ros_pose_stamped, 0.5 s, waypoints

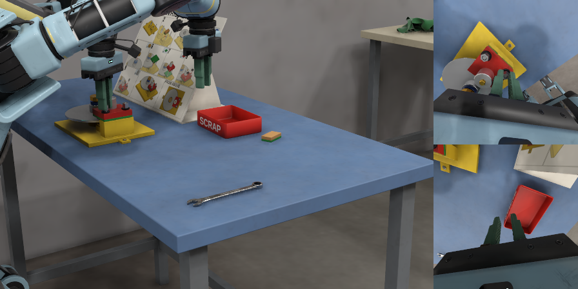R 568 -149 132, -1 0 -100, 87 50 -1, 22. L 341 -59 93, 0 1 -100, -85 -53 -1, 12. Base. Camera -326 -1636 533, 50 81 -31, 84 -54 -2
right_pose: {position: {x: 0.5676, y: -0.1490, z: 0.1323}, orientation: {x: -0.499, y: -0.866, z: 0.004, w: 0.003}}
right_gripper: {position: 0.0225}
left_pose: {position: {x: 0.3413, y: -0.0593, z: 0.0933}, orientation: {x: -0.875, y: 0.484, z: 0.001, w: 0.004}}
left_gripper: {position: 0.0121}
base: {forward: 0.0000, left: 0.0000, turn_left: 0.000}

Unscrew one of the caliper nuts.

right_pose: {position: {x: 0.5677, y: -0.1491, z: 0.1323}, orientation: {x: -0.499, y: -0.866, z: 0.004, w: 0.003}}
left_pose: {position: {x: 0.3413, y: -0.0593, z: 0.0933}, orientation: {x: -1.000, y: -0.024, z: -0.002, w: 0.003}}
left_gripper: {position: 0.0000}
base: {forward: -0.0001, left: 0.0000, turn_left: 0.000}
